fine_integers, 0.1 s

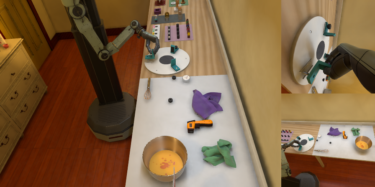R 163 480 76, 82 -11 -56, 12 99 -2, 7, tips 20 40 148, 28 68 150, 5 65 149, -16 61 146. Base. Camera 1621 335 1074, -72 -1 -70, 12 98 -14
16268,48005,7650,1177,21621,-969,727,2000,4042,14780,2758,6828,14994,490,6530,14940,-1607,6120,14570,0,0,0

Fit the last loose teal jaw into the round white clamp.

16297,47924,7141,1173,21602,-940,0,2342,5721,14215,2685,5614,14521,509,6079,14744,-1607,6192,14569,0,0,1
